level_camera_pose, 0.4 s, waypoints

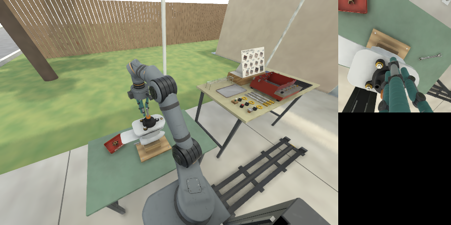R -168 515 573, 0 100 0, -11 0 99, 28. Base. Camera 864, 0 67 74, 100 0 0
R458629393500600500489500599028 B500500500

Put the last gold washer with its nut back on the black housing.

R479629393500600501501499600028
